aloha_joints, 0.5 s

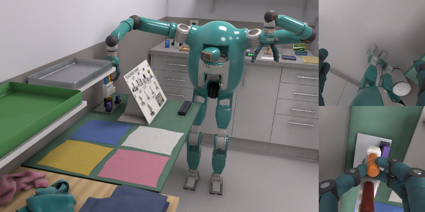R joints 80 98 -86 79 -73 73 73, 419 -592 169, 0 -1 -100, -24 97 -1, 10, tips 0 -14 145, 12 13 147, -12 11 146. L joints 79 88 -34 123 -66 109 0, 340 296 353, 0 0 -100, 50 -87 0, 126, tips 0 75 145, 12 -74 147, -12 -74 147. Torso joints 469. Base. Camera 2300 161 776, -91 -22 -36, -24 97 3
[1.385, 1.536, -0.594, 2.140, -1.149, 1.905, 0.006, 1.00, 0.000, 0.075, 0.145, 0.012, -0.074, 0.147, -0.012, -0.074, 0.147, 1.400, 1.715, -1.507, 1.379, -1.276, 1.271, 1.267, 0.08, 0.000, -0.014, 0.145, 0.012, 0.013, 0.147, -0.012, 0.011, 0.146, 0.469, 0.000, 0.000, 0.000]

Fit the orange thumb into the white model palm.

[1.391, 1.529, -0.596, 2.137, -1.151, 1.909, 0.010, 1.00, 0.000, 0.075, 0.145, 0.012, -0.074, 0.147, -0.012, -0.074, 0.147, 1.382, 1.699, -1.512, 1.367, -1.273, 1.248, 1.263, 0.00, 0.000, 0.009, 0.133, 0.012, -0.008, 0.137, -0.012, -0.005, 0.139, 0.469, 0.000, 0.000, 0.000]
